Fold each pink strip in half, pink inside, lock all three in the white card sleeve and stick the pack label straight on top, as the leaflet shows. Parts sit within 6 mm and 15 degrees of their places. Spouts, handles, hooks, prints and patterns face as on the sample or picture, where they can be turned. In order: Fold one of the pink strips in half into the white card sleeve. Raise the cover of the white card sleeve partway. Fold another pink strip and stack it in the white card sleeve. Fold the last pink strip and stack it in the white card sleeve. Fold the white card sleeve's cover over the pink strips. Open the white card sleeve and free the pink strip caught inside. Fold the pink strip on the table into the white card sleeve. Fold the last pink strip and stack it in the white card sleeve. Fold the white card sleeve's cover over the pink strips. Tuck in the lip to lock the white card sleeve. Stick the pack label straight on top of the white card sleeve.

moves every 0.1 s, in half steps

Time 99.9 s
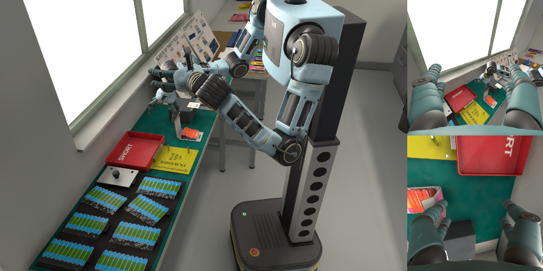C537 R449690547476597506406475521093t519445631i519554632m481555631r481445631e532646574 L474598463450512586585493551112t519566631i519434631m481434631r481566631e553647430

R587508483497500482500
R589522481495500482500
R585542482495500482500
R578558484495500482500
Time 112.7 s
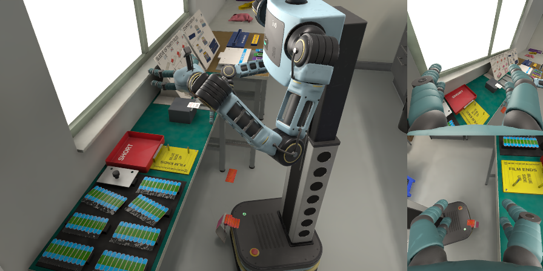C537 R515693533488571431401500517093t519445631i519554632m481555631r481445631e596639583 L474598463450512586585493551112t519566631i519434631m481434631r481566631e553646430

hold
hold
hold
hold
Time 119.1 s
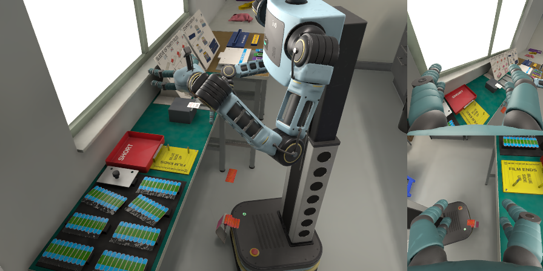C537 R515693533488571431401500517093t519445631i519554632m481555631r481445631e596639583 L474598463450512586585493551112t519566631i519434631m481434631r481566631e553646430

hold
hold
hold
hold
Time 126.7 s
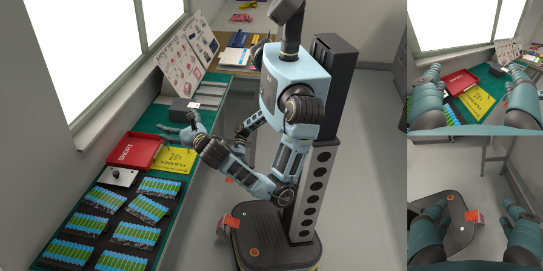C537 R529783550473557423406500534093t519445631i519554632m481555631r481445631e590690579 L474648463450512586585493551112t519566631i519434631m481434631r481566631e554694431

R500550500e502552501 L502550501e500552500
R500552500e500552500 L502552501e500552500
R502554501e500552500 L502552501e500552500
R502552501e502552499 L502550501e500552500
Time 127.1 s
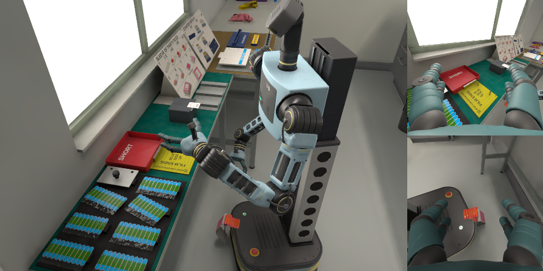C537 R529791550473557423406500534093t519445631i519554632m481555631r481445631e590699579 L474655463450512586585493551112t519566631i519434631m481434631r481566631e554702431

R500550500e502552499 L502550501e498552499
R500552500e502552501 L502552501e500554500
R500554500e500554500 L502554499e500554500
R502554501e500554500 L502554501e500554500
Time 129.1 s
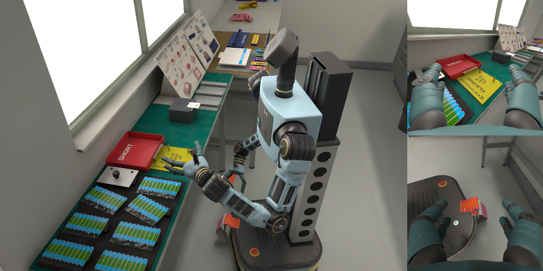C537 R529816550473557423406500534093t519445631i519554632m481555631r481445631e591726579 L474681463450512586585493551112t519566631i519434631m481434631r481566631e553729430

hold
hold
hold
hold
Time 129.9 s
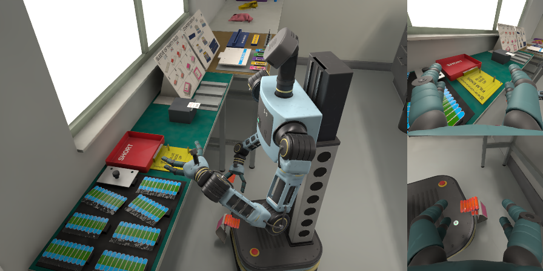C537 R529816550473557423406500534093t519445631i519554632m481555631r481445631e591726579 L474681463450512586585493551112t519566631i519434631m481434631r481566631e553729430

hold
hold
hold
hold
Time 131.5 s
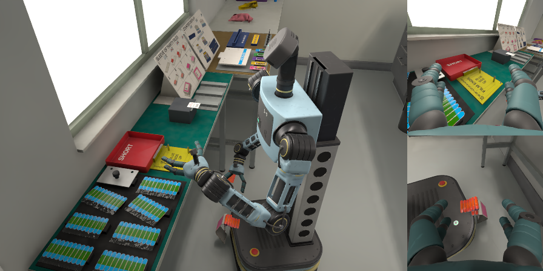C537 R529816550473557423406500534093t519445631i519554632m481555631r481445631e591726579 L474681463450512586585493551112t519566631i519434631m481434631r481566631e553729430

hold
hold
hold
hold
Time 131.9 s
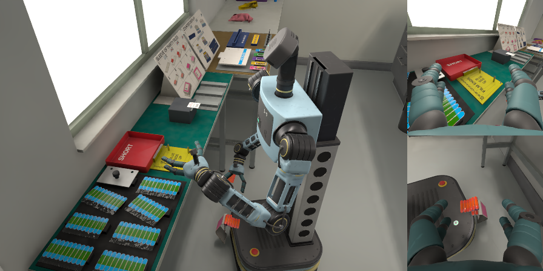C537 R529816550473557423406500534093t519445631i519554632m481555631r481445631e591726579 L474681463450512586585493551112t519566631i519434631m481434631r481566631e553729430

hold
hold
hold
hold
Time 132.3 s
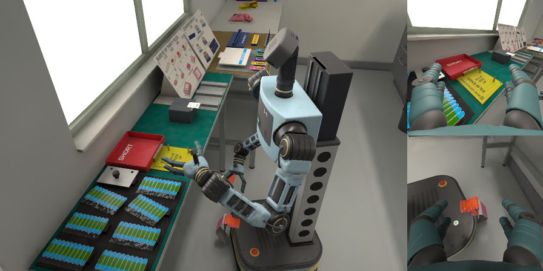C537 R529816550473557423406500534093t519445631i519554632m481555631r481445631e591726579 L474681463450512586585493551112t519566631i519434631m481434631r481566631e553729430

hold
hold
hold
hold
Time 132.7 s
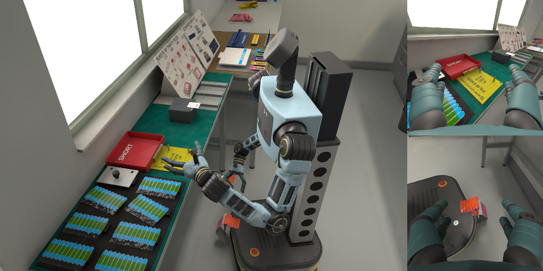C537 R529816550473557423406500534093t519445631i519554632m481555631r481445631e591726579 L474681463450512586585493551112t519566631i519434631m481434631r481566631e553729430

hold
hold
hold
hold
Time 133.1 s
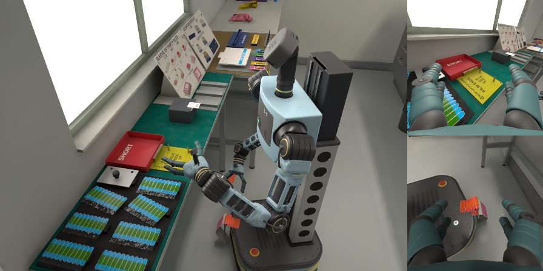C537 R529816550473557423406500534093t519445631i519554632m481555631r481445631e591726579 L474681463450512586585493551112t519566631i519434631m481434631r481566631e553729430

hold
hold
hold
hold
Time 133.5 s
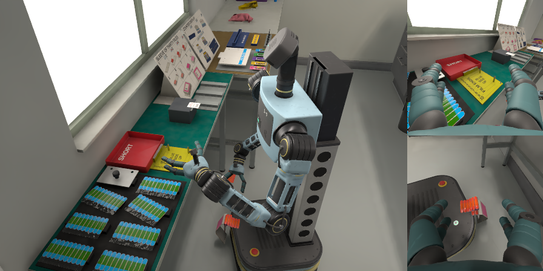C537 R529816550473557423406500534093t519445631i519554632m481555631r481445631e591726579 L474681463450512586585493551112t519566631i519434631m481434631r481566631e553729430

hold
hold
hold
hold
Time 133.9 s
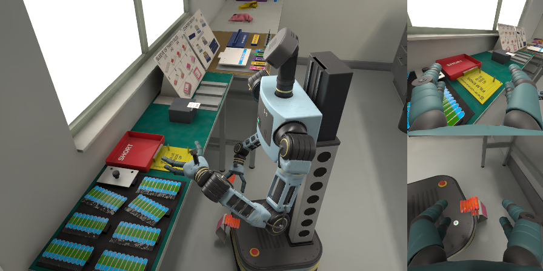C537 R529816550473557423406500534093t519445631i519554632m481555631r481445631e591726579 L474681463450512586585493551112t519566631i519434631m481434631r481566631e553729430

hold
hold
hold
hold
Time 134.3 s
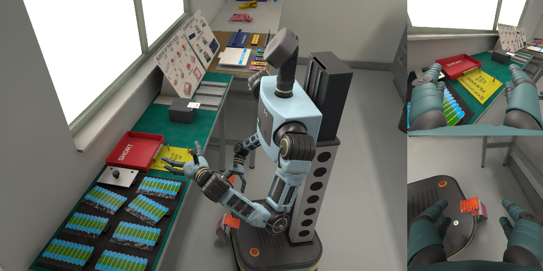C537 R529816550473557423406500534093t519445631i519554632m481555631r481445631e591726579 L474681463450512586585493551112t519566631i519434631m481434631r481566631e553729430

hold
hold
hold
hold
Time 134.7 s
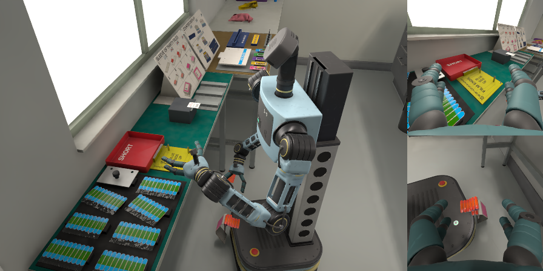C537 R529816550473557423406500534093t519445631i519554632m481555631r481445631e591726579 L474681463450512586585493551112t519566631i519434631m481434631r481566631e553729430

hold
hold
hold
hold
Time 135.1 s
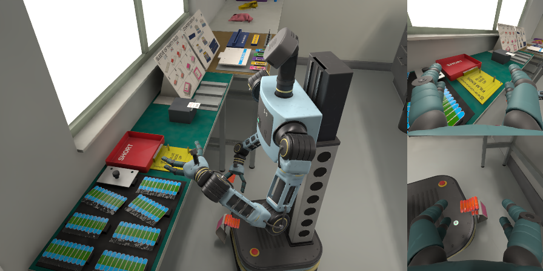C537 R529816550473557423406500534093t519445631i519554632m481555631r481445631e591726579 L474681463450512586585493551112t519566631i519434631m481434631r481566631e553729430

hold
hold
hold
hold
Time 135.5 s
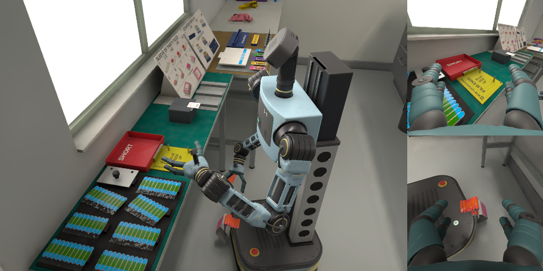C537 R529816550473557423406500534093t519445631i519554632m481555631r481445631e591726579 L474681463450512586585493551112t519566631i519434631m481434631r481566631e553729430

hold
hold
Re500494534
Re497486566
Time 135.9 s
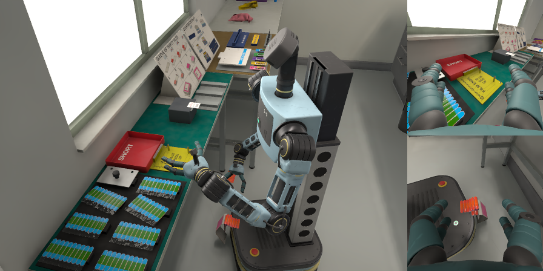C537 R529816550472557423406500534093t519445631i519554632m481555631r481445631e591725581 L474681463450512586585493551112t519566631i519434631m481434631r481566631e553729430

Re487480590
Re476476593
Re467476588
R500496500501504498500t500504500i500496500m500495500r500505500e470474577 L501500498
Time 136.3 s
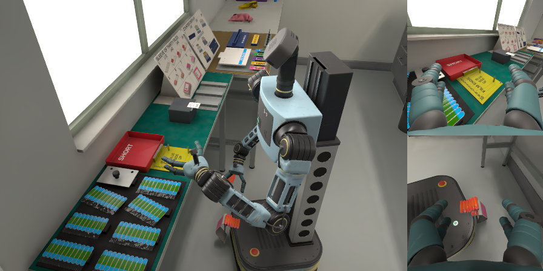C537 R529816550472557423406500534093t519445631i519554632m481555631r481445631e588722595 L474681464450512586585493551112t519566631i519434631m481434631r481566631e553729430

R495486494504514493500e489472557
R490474486508526486500m500495500
R486466479510534480500t500504500i500496500m500495500r500505500
R482462478510538480500t500504500i500496500
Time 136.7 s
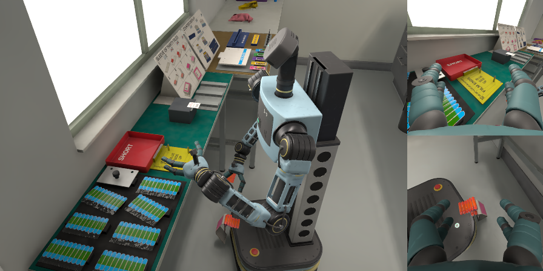C537 R527812548467564430412506547084t519450631i519550631m481549631r481450631e587717604 L474681463450512586585493551112t519566631i519434631m481434631r481566631e553729430

R483466480509534484500
R484470483506528487500t500502500i500496500m500495500r500505500
R488476486506524487500i500499500m500499500r500501500e456478549
R486470477503524489500t500503500i500495500m500494500r500506500e505492506
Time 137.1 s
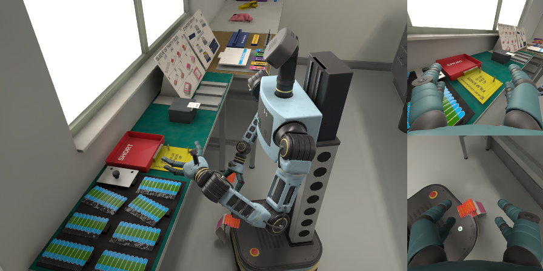C537 R524808546462570439422510561078t519452631i519547631m481546631r481454631e583712612 L474681463450512586585493551112t519566631i519434631m481434631r481566631e553729430

R482466476504528487500t500501500i500500499m500501500r500499500e572508442
R482464478507534483500e615516389
R483468488515540479500i500502500e612514367
R482468490517542478500e594510357
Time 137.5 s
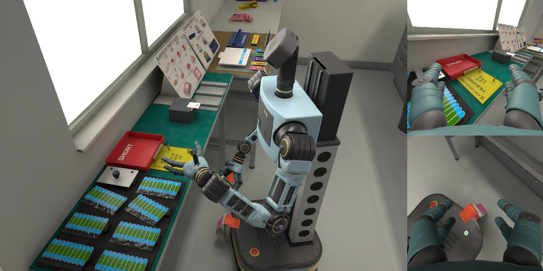C537 R521802541459576449435515575077t519453631i519547631m481546631r481454631e596714600 L474681463450512586585493551112t519566631i519434631m481434631r481566631e553729430

R481466488515544477500e573508351
R479464485515544477500
R480462483513542477500
R481462482513542477500
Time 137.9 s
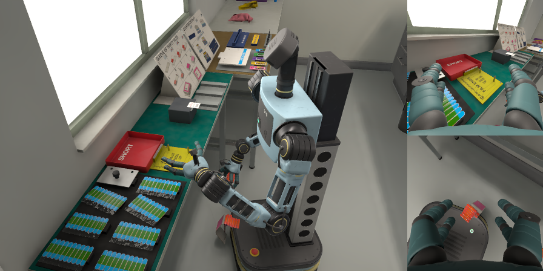C537 R517796539459584466458516589078t519453631i519547631m481547631r481453631e606715575 L474681463450512586585493551112t519566631i519434631m481434631r481566631e553729430

R481462482513540477500e503498386
R486472485509530484500e497498428
R490482493505518491500e495500467
Re497500489
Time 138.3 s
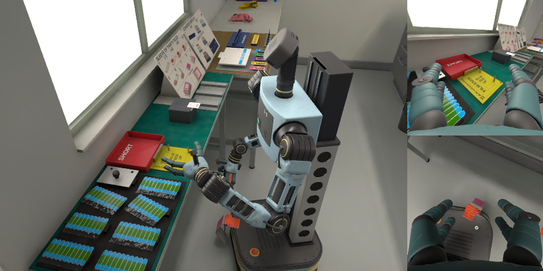C537 R515792537462589477474514596078t519453631i519547631m481547631r481453631e607715561 L474681463450512586585493551112t519566631i519434631m481434631r481566631e553729430

hold
hold
hold
hold
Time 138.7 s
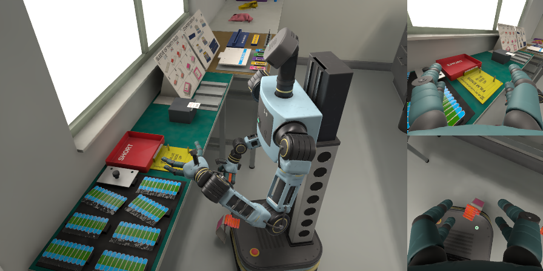C537 R515791537462590477475514596078t519453631i519547631m481547631r481453631e606715560 L474681463450512586585493551112t519566631i519434631m481434631r481566631e553729430

R502500501
hold
hold
hold
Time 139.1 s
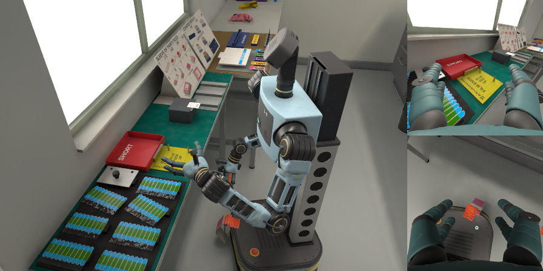C537 R515791537462589477475514596078t519453631i519547631m481547631r481453631e607715560 L474681463450512586585493551112t519566631i519434631m481434631r481566631e553729430

hold
hold
hold
hold
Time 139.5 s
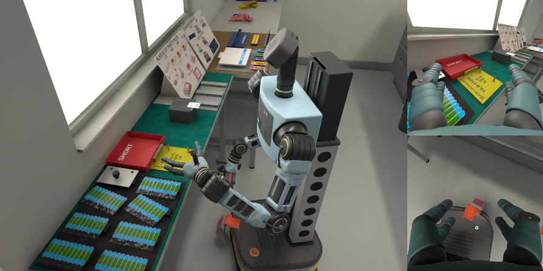C537 R515791537462589477475514596078t519453631i519547631m481547631r481453631e607715560 L474681463450512586585493551112t519566631i519434631m481434631r481566631e553729430

hold
hold
hold
hold
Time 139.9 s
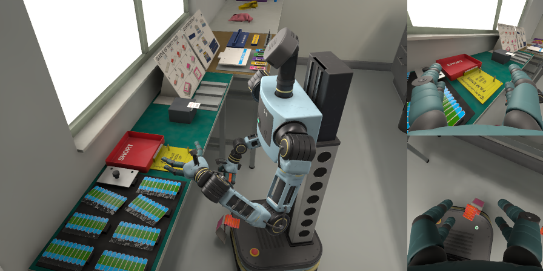C537 R515791537462589477475514596078t519453631i519547631m481547631r481453631e607715560 L474681463450512586585493551112t519566631i519434631m481434631r481566631e553729430

hold
hold
R500502500 L501498502
R500506500e500506500 Le495504496
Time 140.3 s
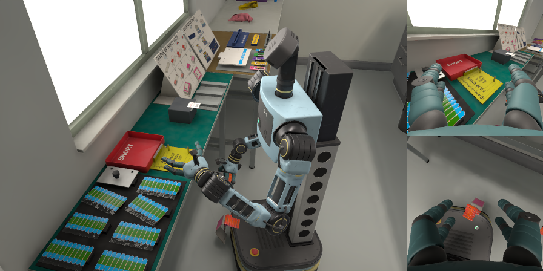C537 R515792537462589477475514596078t519453631i519547631m481547631r481453631e607715560 L474681463450512586585493551112t519566631i519434631m481434631r481566631e553729430

R500512500e500512500 Le491508495
R502518501e500520500 Le485514493
R502524501e500526500 Le481518492
R502530501e500532500 L502498501e476520489
